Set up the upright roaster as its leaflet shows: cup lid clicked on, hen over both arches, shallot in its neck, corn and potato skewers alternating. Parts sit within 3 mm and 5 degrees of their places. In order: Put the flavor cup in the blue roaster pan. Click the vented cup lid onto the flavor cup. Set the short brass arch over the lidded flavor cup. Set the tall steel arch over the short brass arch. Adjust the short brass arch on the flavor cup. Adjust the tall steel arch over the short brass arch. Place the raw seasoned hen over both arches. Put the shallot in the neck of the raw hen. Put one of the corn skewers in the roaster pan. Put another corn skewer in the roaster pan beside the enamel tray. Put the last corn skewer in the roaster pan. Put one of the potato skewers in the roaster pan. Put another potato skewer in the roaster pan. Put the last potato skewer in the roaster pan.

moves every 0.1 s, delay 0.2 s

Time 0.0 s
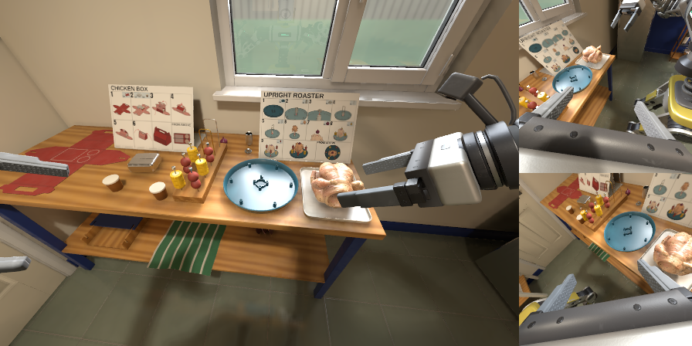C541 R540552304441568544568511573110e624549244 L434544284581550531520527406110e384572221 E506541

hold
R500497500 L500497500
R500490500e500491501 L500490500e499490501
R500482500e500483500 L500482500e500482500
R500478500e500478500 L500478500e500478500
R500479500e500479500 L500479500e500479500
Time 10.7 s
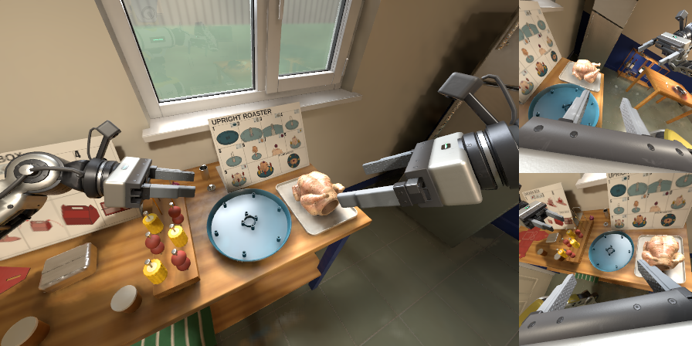C541 R540552304441568544568511573110e624548244 L470564317591535523533472410056e378562249 E506541

L537501511490501503500
L539501512490500506500
L539501515489499510500
L532502519489498513500
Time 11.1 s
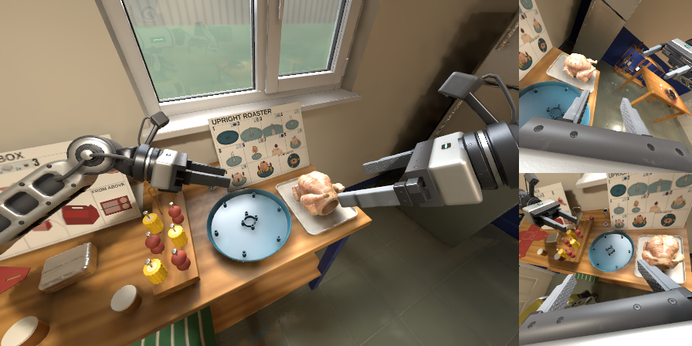C541 R540552304441568544568511573110e624548244 L486565322589543516534460415056e387566269 E506541

L521502522491496515500
L508502526493494515500
L496502531495492515500
L487503534497490515500
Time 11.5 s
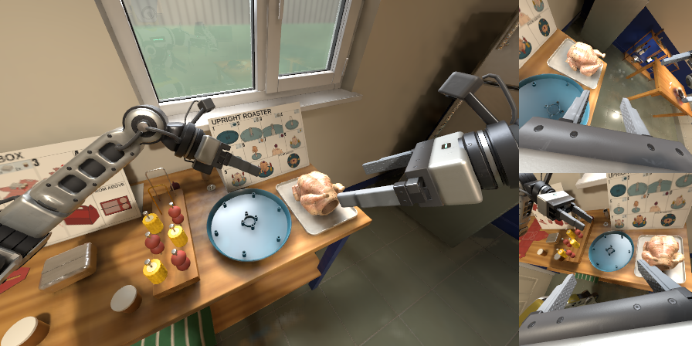C541 R540552304441568544568511573110e624548244 L496566332577563513547457423056e401563288 E506541

L480504536499489514500
L475506538500488513500
L471510539500487512500
L469516538501487510500
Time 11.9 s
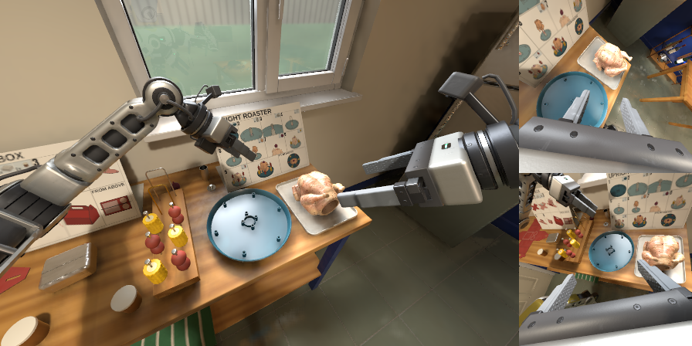C541 R540552304441568544568511573110e624548244 L488568348559578522568468434056e405556295 E506541

L467520536503487509500
L465523534504486507500
L465525532504486506500
L465527531504487505500
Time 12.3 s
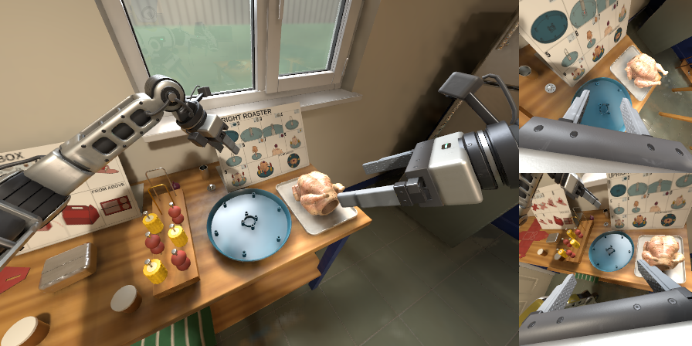C541 R540552304441568544568511573110e624548244 L474576365542584535583480449056e405554296 E506541

L465527531505487505500
L465527531505487505500
L465526531505487505500
L466526530505487504500
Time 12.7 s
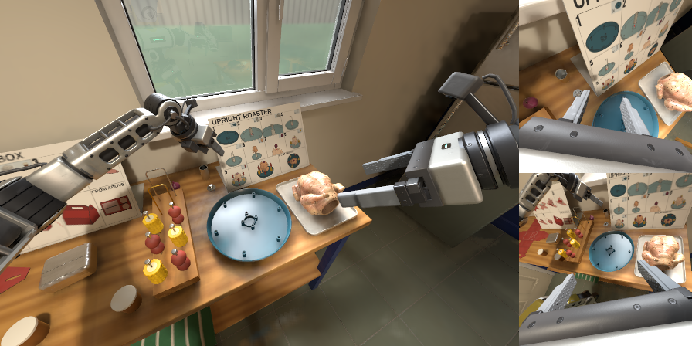C541 R540552304441568544568511573110e624548244 L458588379527584547593489466056e404557294 E506541

L466527530505487504500
L469527527504488504500
L475525524503490504500
L484522518502493503500
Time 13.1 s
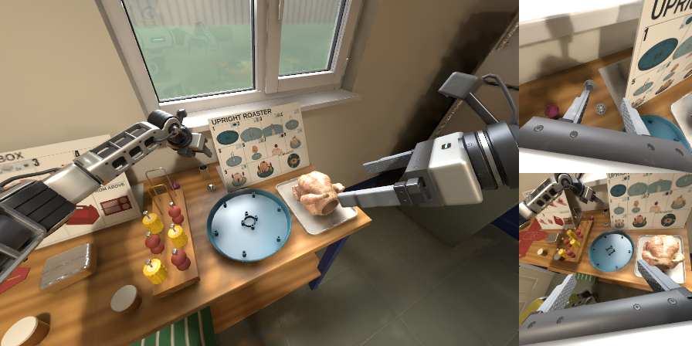C541 R540552304441568544568511573110e624548244 L443600392512582556599497484056e407559295 E506541

L494517511502497501500
L499511505
hold
hold
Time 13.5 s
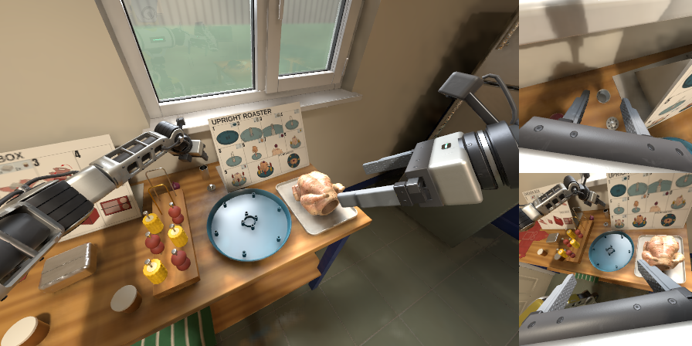C541 R540552304441568544568511573110e624548244 L438608397506581558599500490056e412561297 E506541

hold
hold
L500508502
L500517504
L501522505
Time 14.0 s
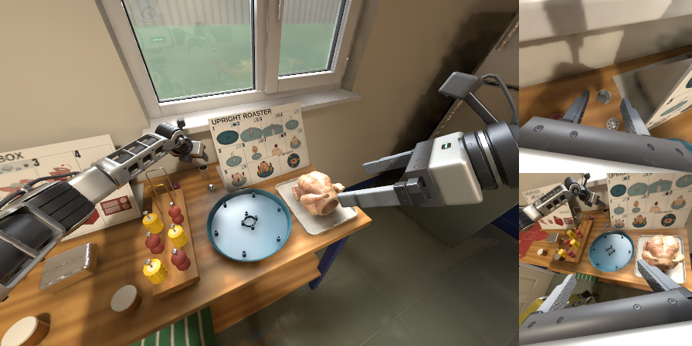C541 R540552304441568544568511573110e624548244 L438608397506581559599500490056e412561297 E506541

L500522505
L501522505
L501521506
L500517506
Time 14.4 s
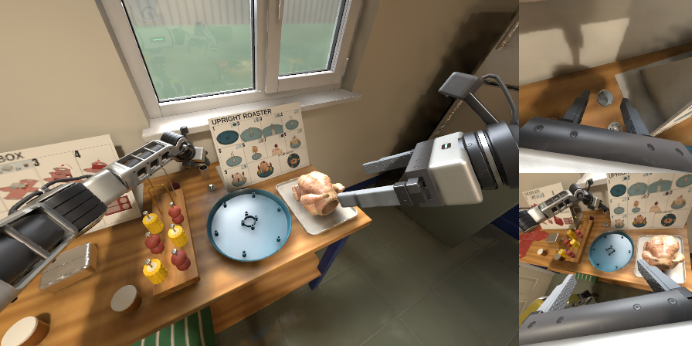C541 R540552304441568544568511573110e624548244 L438618400506581558599500490056e418563299 E506541

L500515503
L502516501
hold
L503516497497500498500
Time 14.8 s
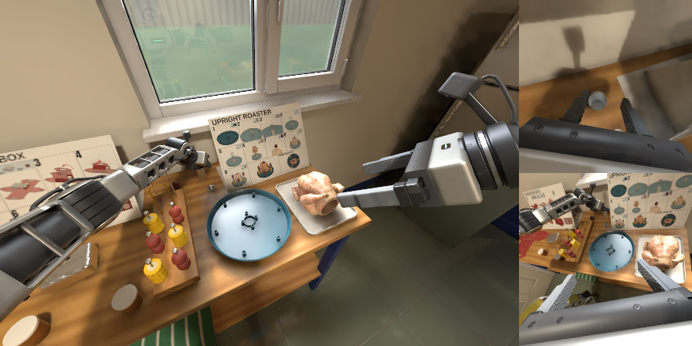C541 R540552304441568544568511573110e624548245 L438621403505580560599502490057e422563301 E506541

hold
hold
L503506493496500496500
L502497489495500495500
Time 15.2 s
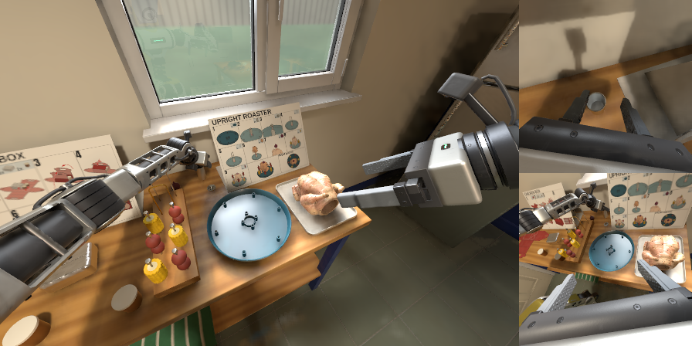C541 R540552304441568544568511573110e624548245 L438621404504579561599503490057e423563301 E506541

L497486489496500496500
L493477490
L491479491499500498500
L492486494
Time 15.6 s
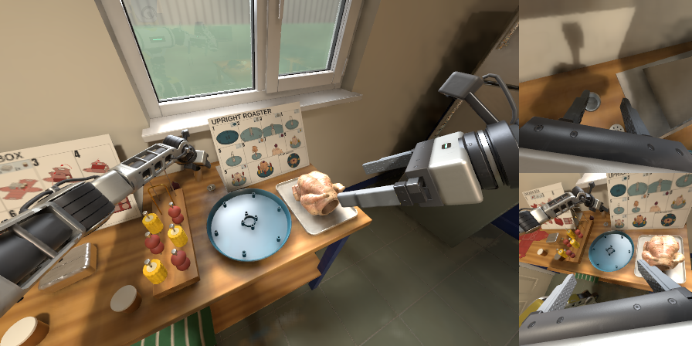C541 R540552304441568544568511573110e624548244 L437617399507582557600499490056e415562298 E506541

L496494497
hold
hold
hold
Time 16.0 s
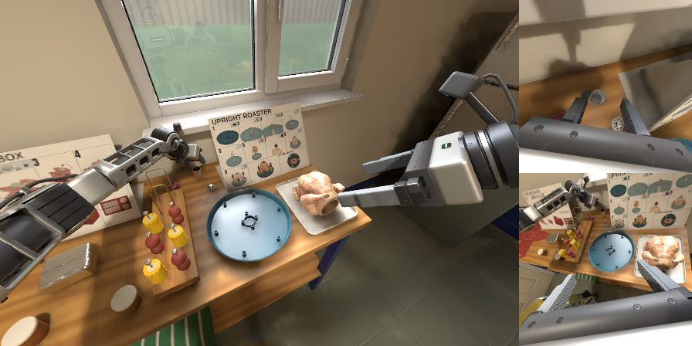C541 R540552304441568544568511573110e624548244 L435612397508582557599497490056e411561296 E506541

L494507501501500502500
L490516501502500503500
L492522503
L496522506
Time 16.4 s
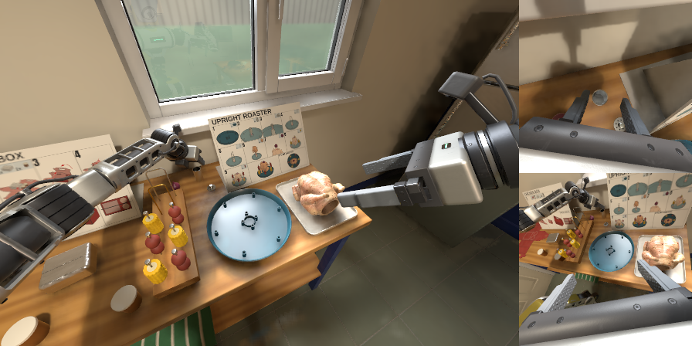C541 R540552304441568544568511573110e624548244 L432617397506581558600500490056e411563296 E506541

L499520506
L500515505
L501508503
hold
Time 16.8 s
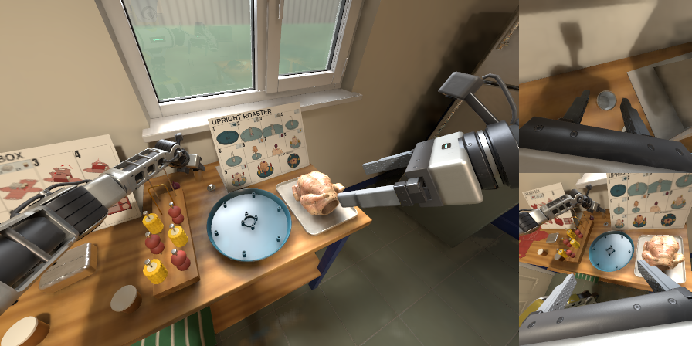C541 R540552304441568544568511573110e624548244 L431624399506581558600500490056e417564298 E506541

L500500500
hold
L499500500500500500460
L499500500500500500460
L500500500500500500464
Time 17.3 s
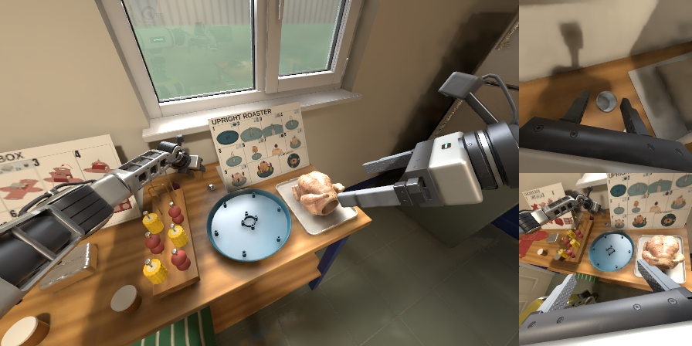C541 R540552304441568544568511573110e624548244 L432625400506581558600500490051e418564298 E506541

hold
L500498500
L500488500
L501476499
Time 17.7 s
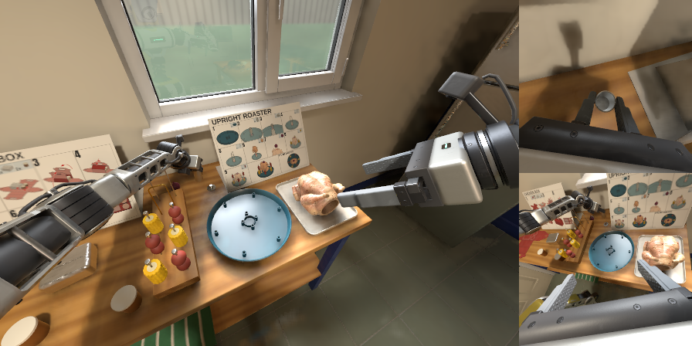C541 R540552304441568544568511573110e624548244 L432625399506581558600500490034e418564298 E506541

L507464494500502500500
L514458488500505500500
L521459481500507500500
L528465474500508500500
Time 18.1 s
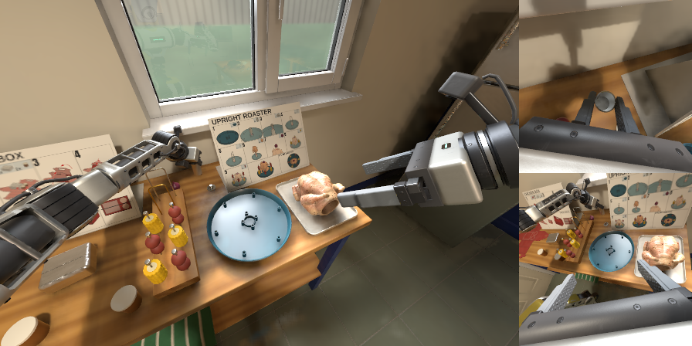C541 R540552304441568544568511573110e624548244 L435610397507581558599500487034e410561296 E506541

L534475469500510500500
L538485465499512500500
L540494463499513500500
L541501463500513500500
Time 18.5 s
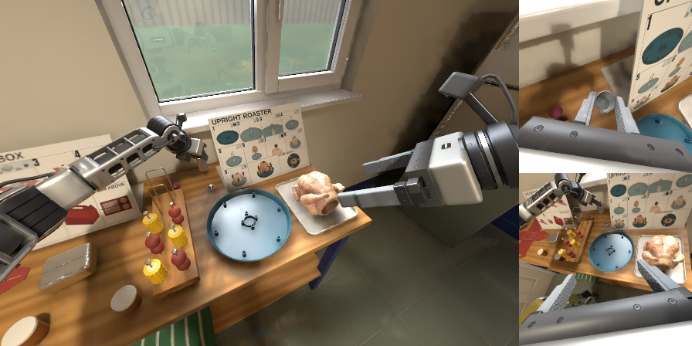C541 R540552304441568544568512573110e624548244 L449598384516581556596501472034e402559292 E506541

L542506463500513500500
L541507463499513500500
L541508462499513499500
L541508462499513499500
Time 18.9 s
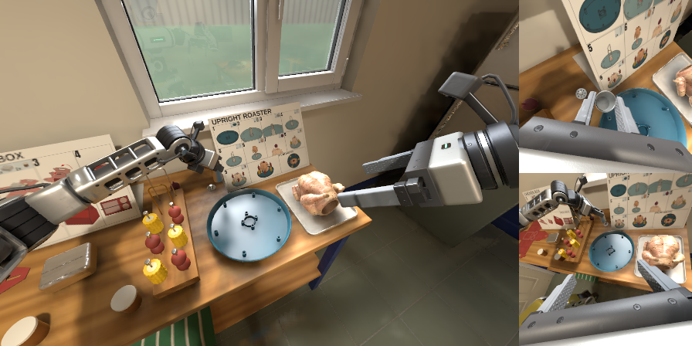C541 R540552304441568544568511573110e624548244 L469600365527581551588501452034e401562289 E506541

L540507463500513500500
L539508464500512500500
L534514468500511500500
L527519475499509500500
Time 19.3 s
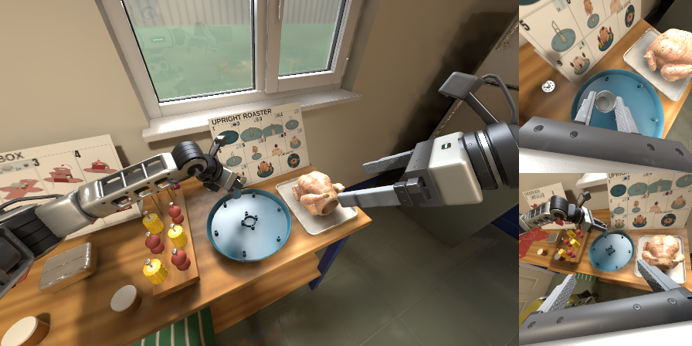C541 R540552304441568544568511573110e624548244 L484603350536581546578501438034e404567288 E506541

L515520486
L505518495
L501511499500501500500
L500503500
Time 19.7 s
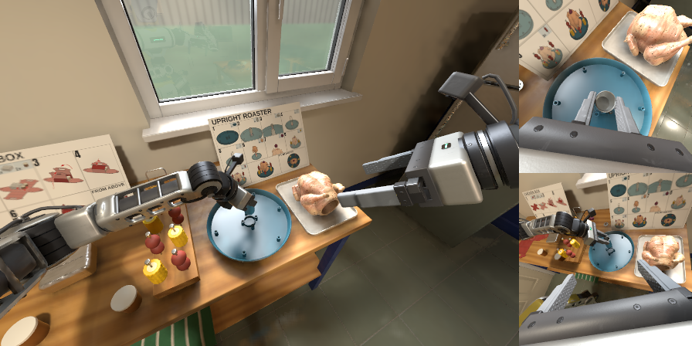C541 R540552304441568544568511573110e624548244 L492612343539582542573500432034e407571287 E506541

hold
hold
L499507499
L499514498
L499514498
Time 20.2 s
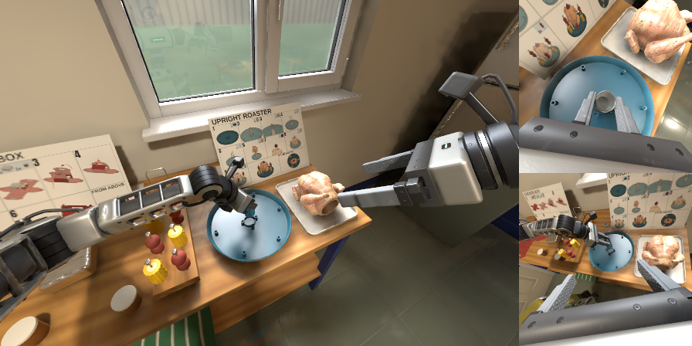C541 R540552304441568544568511573110e624548244 L492613343540582542573500431034e406572286 E506541

L500510499501500499500
L500509499
L499508499
L500507500
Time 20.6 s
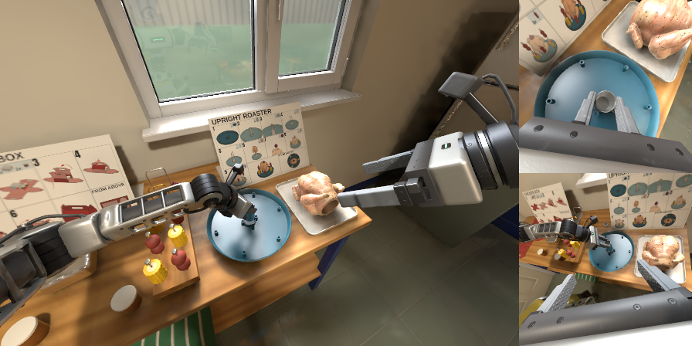C541 R540552304441568544568511573110e624548244 L492618342540581543573500431034e406574284 E506541

L500508500
L500508500
L500508500
L500505501
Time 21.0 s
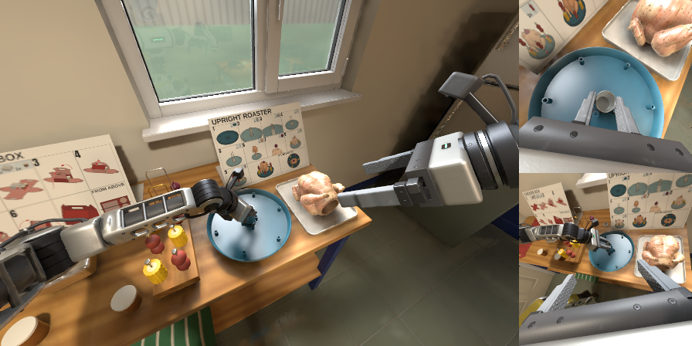C541 R540552304441568544568511573110e624548244 L492622342540581543573500431034e407575284 E506541

L500501500
hold
hold
L500500500500500500516
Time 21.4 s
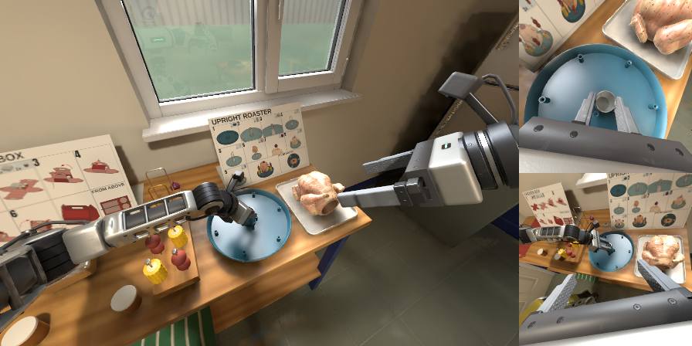C541 R540552304441568544568511573110e624548244 L492623342540581543573500431034e407576283 E506541

hold
hold
hold
L499494499
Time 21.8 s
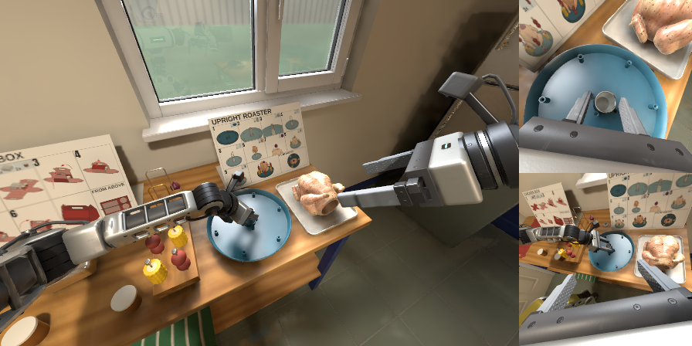C541 R540552304441568544568511573110e624548244 L492623342540581543573500431050e407576283 E506541

L497484497
L492475497499498500500
L485468499499496501500
L478473509498493501500
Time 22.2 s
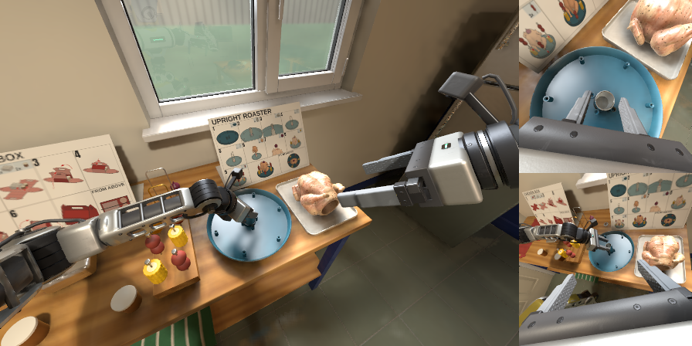C541 R540552304441568544568511573110e624548244 L490617341540581543574500432050e405573284 E506541

L470488524496488502500
L465501533494485502500
L465505535495484502500
L465506535495484503500
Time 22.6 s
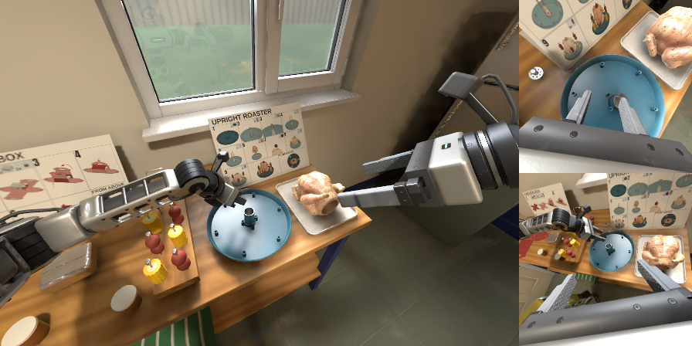C541 R540552304441568544568511573110e624548244 L478610350530585544584498445050e402568285 E506541

L465505535495484503500
L465506534495483502500
L465506534495483502500
L467507532495485503500
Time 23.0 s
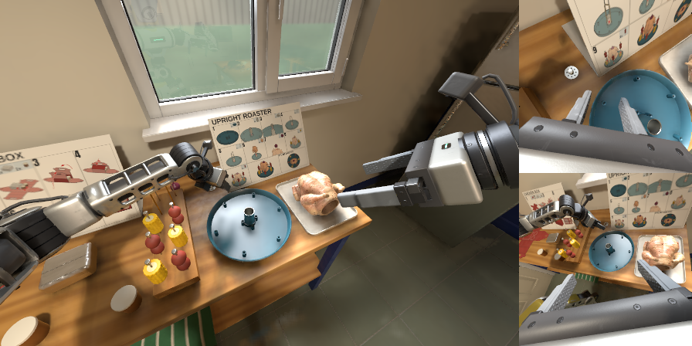C541 R540552304441568544568511573110e624548244 L462613366516589543595498468050e405567289 E506541

L472508529496487503500
L479510523498490502500
L488513514499494501500
L495511506
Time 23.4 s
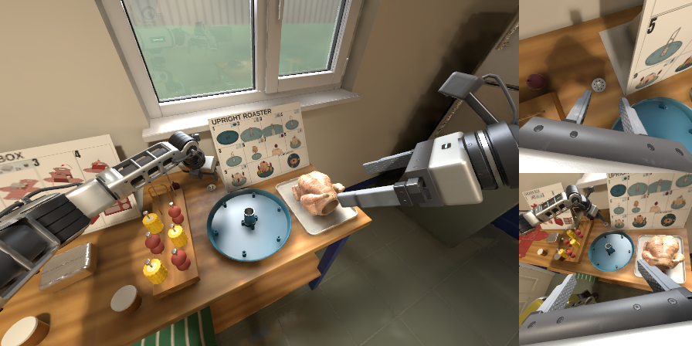C541 R540552304441568544568511573110e624548244 L449617378505592539599500488050e411565294 E506541

hold
L500501500
hold
hold
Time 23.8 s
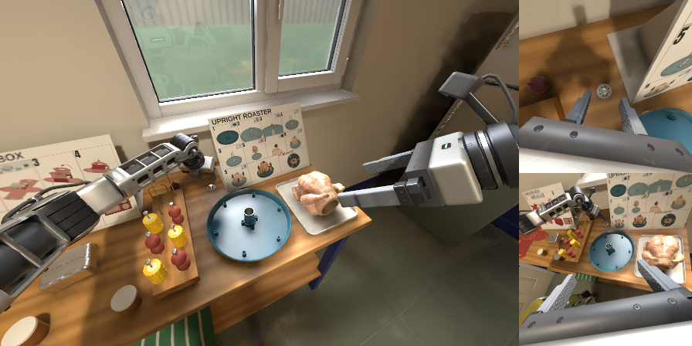C541 R540552304441568544568511573110e624548244 L448620380504592539599500490050e413565295 E506541

L500510502500500500482
L501521504
L501526505
L501525505
L500521505
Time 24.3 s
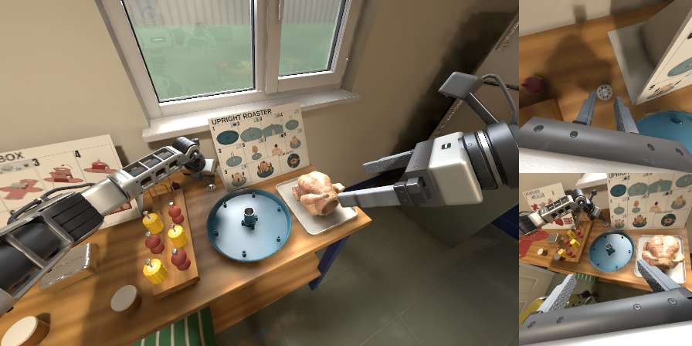C541 R540552304441568544568511573110e624548244 L448626381504592538599500490032e416567296 E506541

L500516504
L501509502
hold
hold
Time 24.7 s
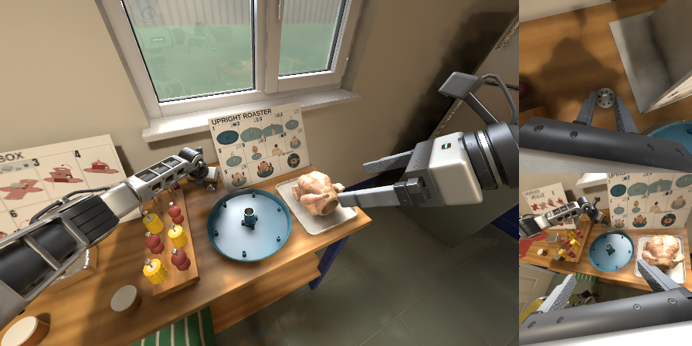C541 R540552304441568544568511573110e624548244 L448634383504592539599500490032e420569296 E506541

L500500500500500500468
hold
hold
hold
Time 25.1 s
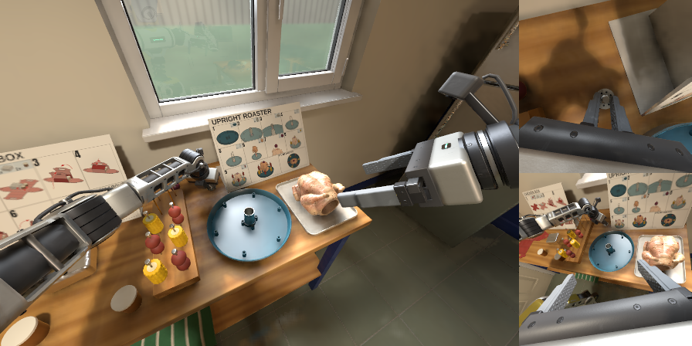C541 R540552304441568544568511573110e624548244 L449634383504592539599500490012e420569296 E506541

L500498499
L500489499
L501478498
L509471492
L519470482500502500500
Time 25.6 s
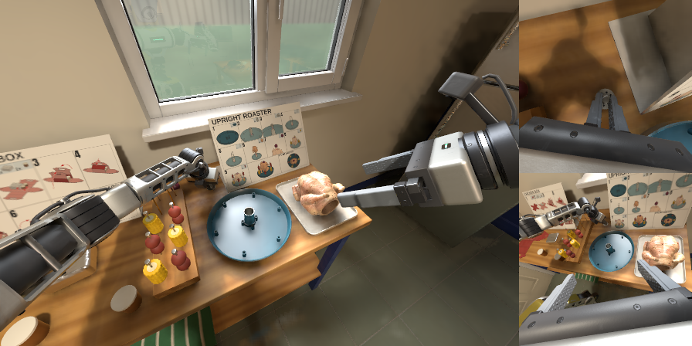C541 R540552304441568544568511573110e624548244 L449631383504592539599500490012e418568296 E506541

L527476473500503500500
L533484467500503500500
L536487465499503500500
L536488465499503500500
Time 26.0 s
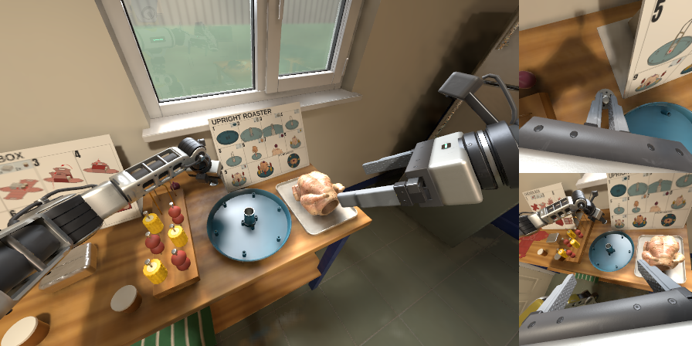C541 R540552304441568544568511573110e624548244 L458619374505592539599500487012e412567294 E506541

L536488465499503500500
L536488465499503500500
L536488465500503500500
L536490466500503500500
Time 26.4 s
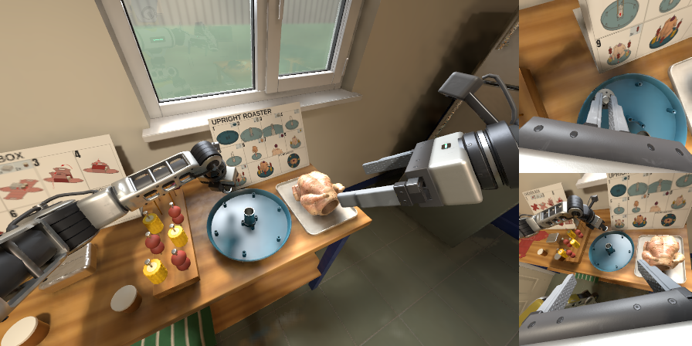C541 R540552304441568544568511573110e624548244 L474614358507592539598500483012e414569293 E506541

L531497470499503500500
L525506475499503500500
L514513486
L505515495
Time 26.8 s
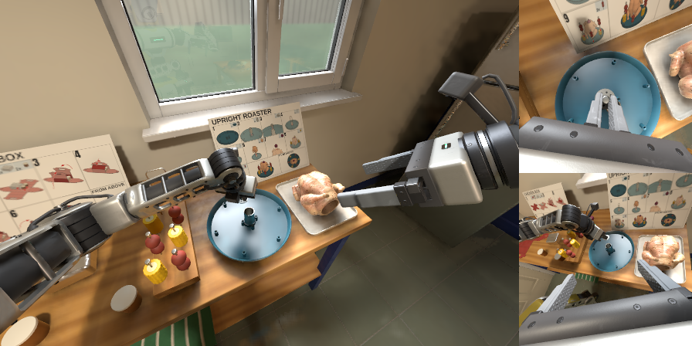C541 R540552304441568544568511573110e624548244 L488611344508592538598500478012e419572294 E506541

L501510499
hold
hold
hold
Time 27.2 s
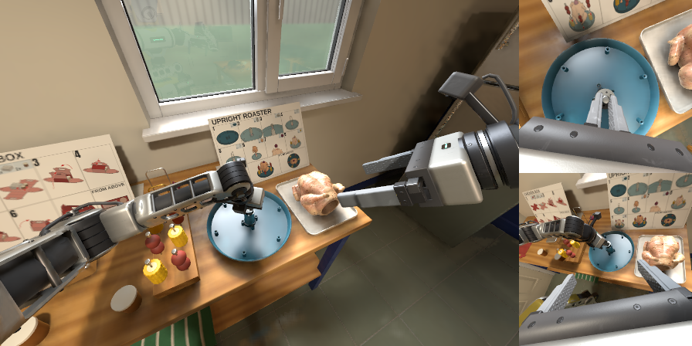C541 R540552304441568544568511573110e624548244 L491616341509592538597500477012e420574293 E506541

L500502501
L501505501
L501507500
L500507500
L500507500
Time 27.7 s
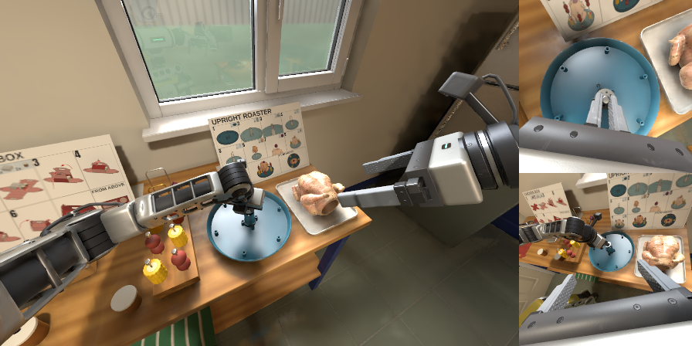C541 R540552304441568544568511573110e624548244 L491617341509592538597500477012e420575292 E506541

L500506500
hold
hold
L500505500
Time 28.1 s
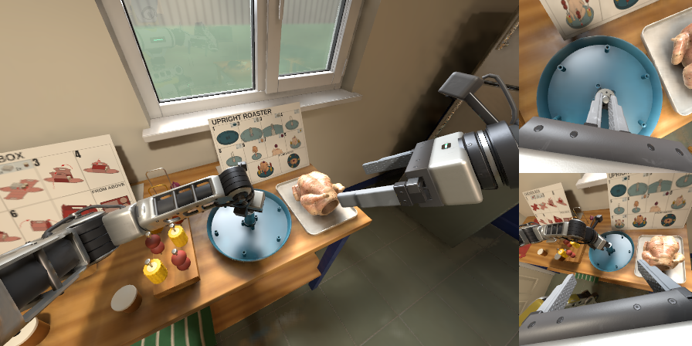C541 R540552304441568544568511573110e624548244 L491619342509592538597500477012e421575292 E506541

hold
hold
L500506500
L500507500
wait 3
L500501501500500500500
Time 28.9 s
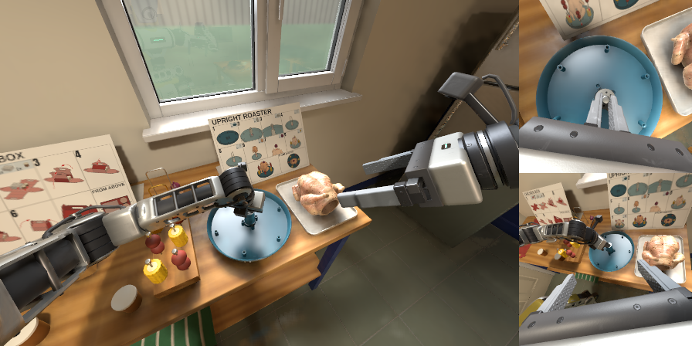C541 R540552304441568544568511573110e624548244 L491619342509592539597500477012e421575292 E506541

hold
hold
L500501500
L500500500
hold
